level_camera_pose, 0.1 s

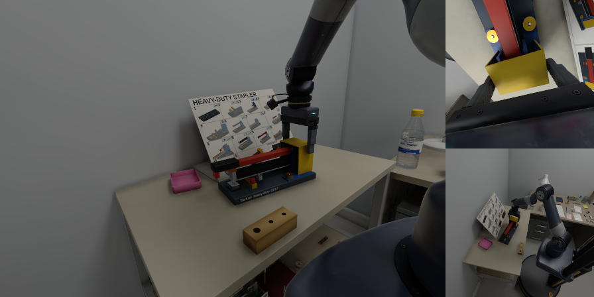R 221 213 628, 0 100 0, -42 0 91, 95. Camera 318, -2 31 95, 100 8 0
R555553407500600500458500591095

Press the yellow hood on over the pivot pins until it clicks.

R555552407500600500458500591101
